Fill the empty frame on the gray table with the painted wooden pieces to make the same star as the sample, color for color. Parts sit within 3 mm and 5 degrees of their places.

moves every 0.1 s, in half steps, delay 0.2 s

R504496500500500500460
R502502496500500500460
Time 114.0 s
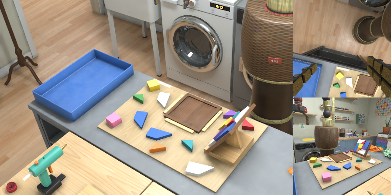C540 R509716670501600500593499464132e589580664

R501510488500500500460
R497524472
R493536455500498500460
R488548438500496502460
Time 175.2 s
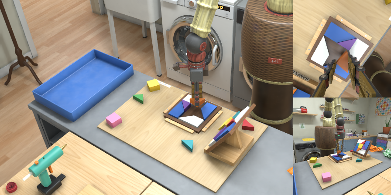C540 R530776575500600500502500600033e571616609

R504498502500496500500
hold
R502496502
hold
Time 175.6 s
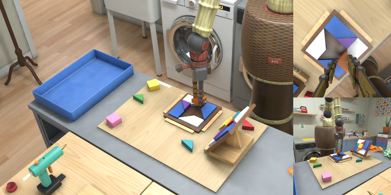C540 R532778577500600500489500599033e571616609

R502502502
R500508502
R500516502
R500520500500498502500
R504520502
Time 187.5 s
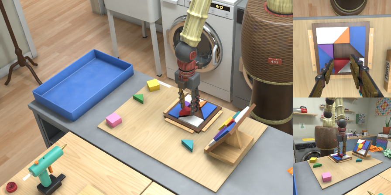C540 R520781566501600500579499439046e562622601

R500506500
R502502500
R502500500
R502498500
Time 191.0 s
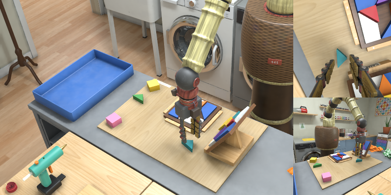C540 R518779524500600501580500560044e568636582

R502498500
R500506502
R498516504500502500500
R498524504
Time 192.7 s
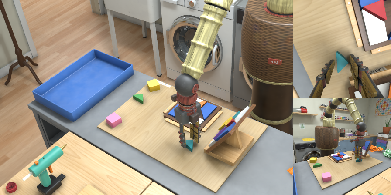C540 R518786524500600500581500559042e566642581

hold
hold
R502496500500500500493
R502496500500500500504
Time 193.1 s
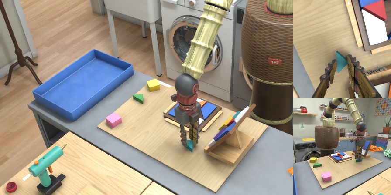C540 R518786524500600500581500559030e566642581

hold
hold
hold
hold
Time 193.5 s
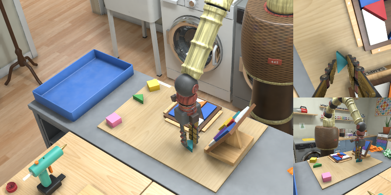C540 R518786524500600501581499559030e566642581

hold
R504486502
R504474502
R502466502
R504466502
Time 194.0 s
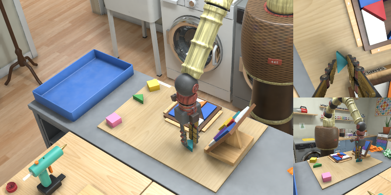C540 R518785524500600500581499559030e566642581

R504482502
R502498500
R502516500
R502524500
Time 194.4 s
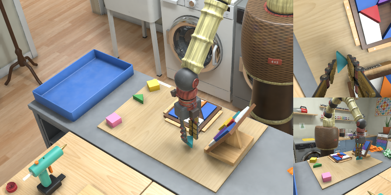C540 R518781524500600500581499559030e567638582

R504524502
R504516502
R502504502498500502500
hold
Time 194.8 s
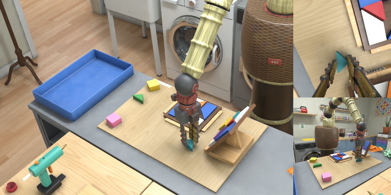C540 R518786524501600501581499559030e566642581

hold
hold
R502498500500500500513
hold
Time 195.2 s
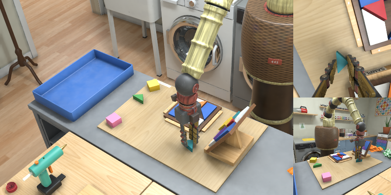C540 R518786524500600500581500559030e566642581

hold
hold
hold
R504494502
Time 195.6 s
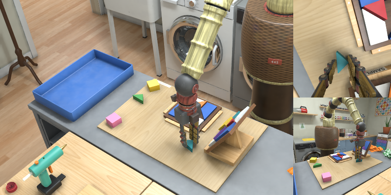C540 R518787524500600500581500559037e566642581

hold
hold
hold
R502486500
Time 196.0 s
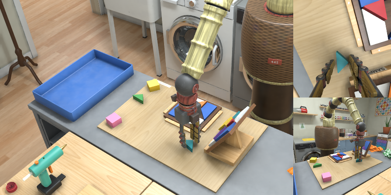C540 R518786524500600500581500559043e566642581

R502474502
R502458502
R504454502
R504468502
R504490500
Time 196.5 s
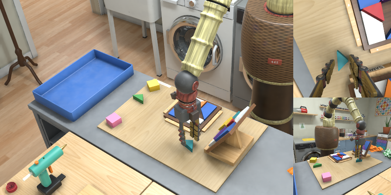C540 R518782524500600500581500559043e567639582

R504502502502500498500
hold
hold
hold
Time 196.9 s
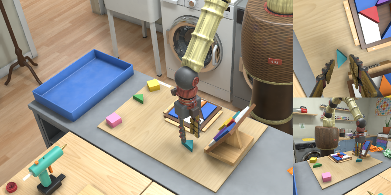C540 R518779524501600500581499559043e567637583

hold
hold
R502506500500498502500
R502516500500496502500
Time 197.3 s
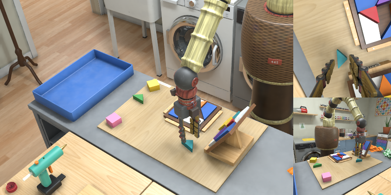C540 R518779524501600500581499559043e567637583

R502526500
R502524500
R502520502
R502512502
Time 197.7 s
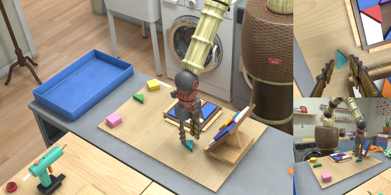C540 R518782524500600501580500560043e567640582

R502504502
hold
R504496502498500500482
hold
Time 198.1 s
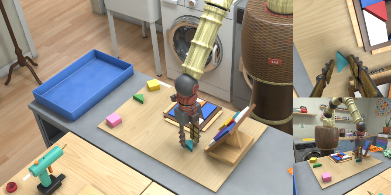C540 R517786524500600501580500560043e566642581

R504496502500500500500
R502496500
hold
hold
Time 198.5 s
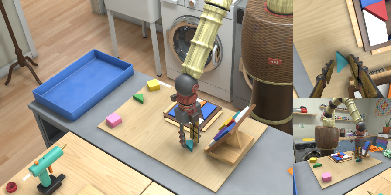C540 R518786524500600500580500560043e566642581

hold
hold
R504496502500500500493
hold
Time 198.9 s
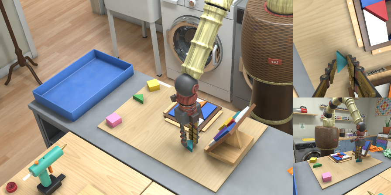C540 R518786524500600500580500560030e566642581

hold
hold
hold
hold
hold
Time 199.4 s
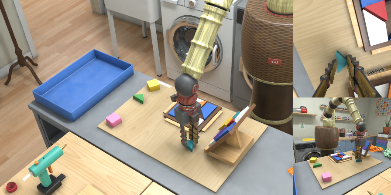C540 R518786524500600500580500560030e566642581

R502496502500500500510
R502496502500500500509
hold
hold
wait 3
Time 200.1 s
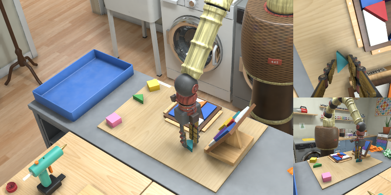C540 R518786524501600500580499560039e566642581

hold
R504484500
R504472500500502500521
R502458500500510500500
R502452502500520500500
R502456502500536500500
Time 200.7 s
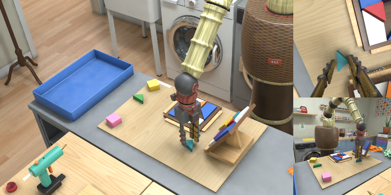C540 R518784524501600500580499560039e567641582

R502468504500554500500
R502484504500570500500
R500490502500580500500
R502496502500584500500
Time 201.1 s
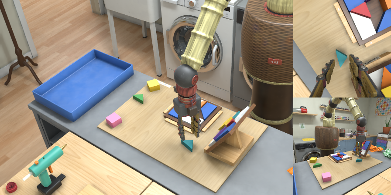C540 R518776524501600500592499539046e568635583

R502496502500584500500
R502496502500584500500
R500496502500584500500
R500496504500584500500
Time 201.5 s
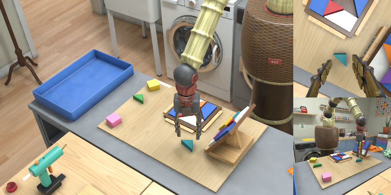C540 R517776524500600500598500481060e568635584

R502496504500584500500
R502496502500584500500
R502496502500584500500
R502496502500584500500
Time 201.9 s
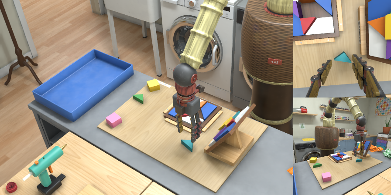C540 R517776525500600500570500429060e568635584

R502496502500584500500
R500496502500584500500
R500496502498586500500
R502496504498586500500
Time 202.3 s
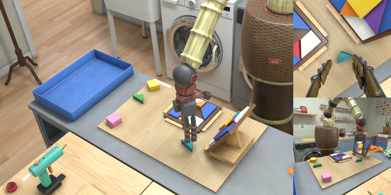C540 R517776525500600500517500402060e568635584

R502496504500584500500
R502496504500584500500
R502496502500584500500
R502496502500584500500
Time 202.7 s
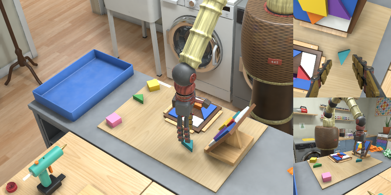C540 R516776525500600500458500409060e567635584

R502496502500584500500
R502496502500584500500
R500498502500582500500
R500506502500574500500
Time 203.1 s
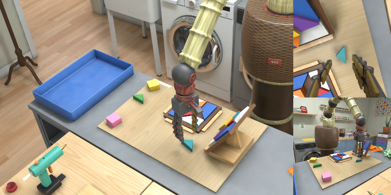C540 R516776525500600500414500450060e567635584

R502514502500564500500
R502514502500546500500
R502508502500528500500
R502500502500514502500
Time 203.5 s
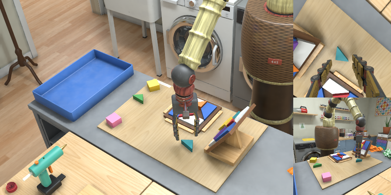C540 R515778525501600500400501501060e567637584

hold
hold
hold
R504506500500498500500
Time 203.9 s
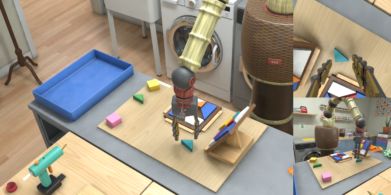C540 R515779525500600500401500514060e567638584

R504516500
R504524500500498500500
R502524500
R502520502
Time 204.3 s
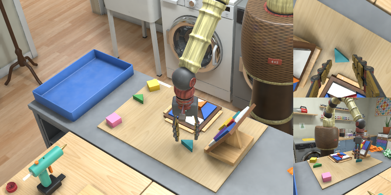C540 R516781525500600500401500514060e566639583

R502512502
hold
R504500502
R504496500498500500481
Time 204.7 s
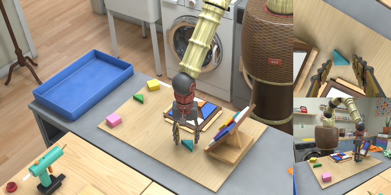C540 R515786525500600500401500513060e566643583

hold
R502496502500500500500
hold
hold
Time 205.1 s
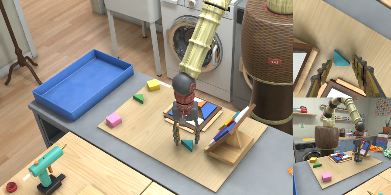C540 R516786525500600500401500513060e565643583

hold
hold
hold
R502496502500500500494
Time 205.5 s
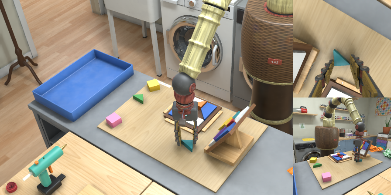C540 R515786525500600500401500513046e565643583

hold
hold
R504496500
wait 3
R502486502
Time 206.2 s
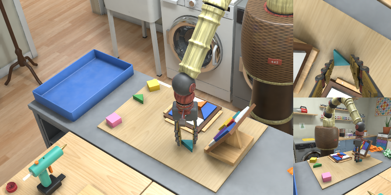C540 R515786525501600500401501513046e565643583

R502472502500498500500
R503458506500490500500
R507450511500480500500
R510454519500464500500
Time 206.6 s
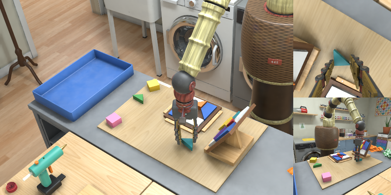C540 R515783525501600500401501512046e566641583

R513466527500450500500
R518482536500434500500
R518492538500424500500
R520496540502420500500
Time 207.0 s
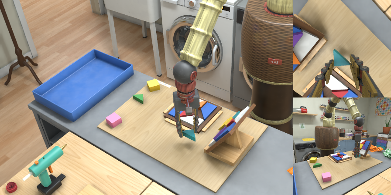C540 R517776530500600500401500483046e567633586

R520498540502420500500
R522498540500420500500
R518496538500420500500
R520496540500418500500
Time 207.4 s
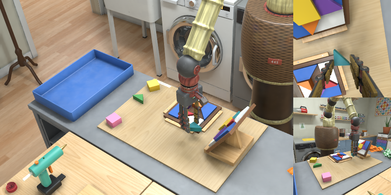C540 R521776538500600500426500432046e568628589

R520496542502418500500
R520496542500420500500
R520498540500420500500
R518496540500418500500
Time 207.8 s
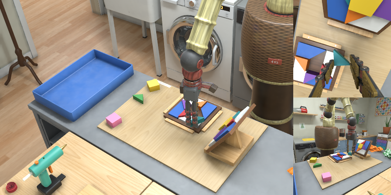C540 R524776546500600500476500403046e569624593

R520496540502418500500
R520496540502418500500
R520498540500420500500
R516500536500430500500
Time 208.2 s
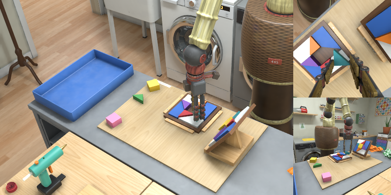C540 R528776554501600500533500406046e570620596

R513502529500440500500
R510504521500456500500
R509506513500472500500
R507504507
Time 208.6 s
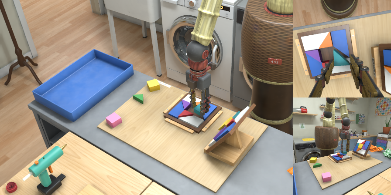C540 R531776561501600500573499432046e570618599

R506498505500496500500
R504496502
hold
hold
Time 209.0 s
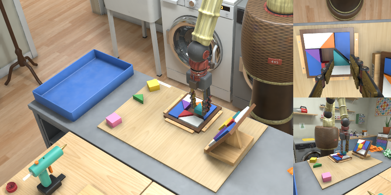C540 R532778562501600500579499438046e570618599

R500502502500498502500
R498508504
R500516504
R502520502
R504520498
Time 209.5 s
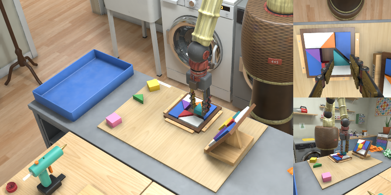C540 R531779562500600500579500439046e570619599

R505516494
R505510494
R506506497
R504502498
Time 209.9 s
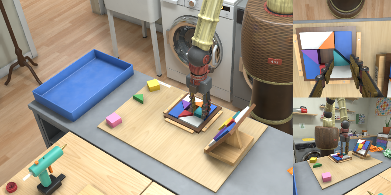C540 R531783562500600500579500439046e568622598

hold
hold
R502500502500500500510
R502500502500500500508
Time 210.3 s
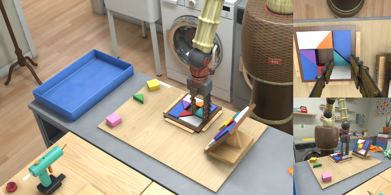C540 R532785561500600500579500439046e568623597

hold
hold
hold
R502496500
hold
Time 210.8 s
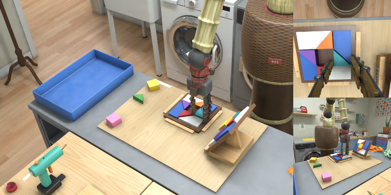C540 R532785561500600500579500439053e568624597

hold
hold
R502486502
R502474502500500500509
R495458510500502500500
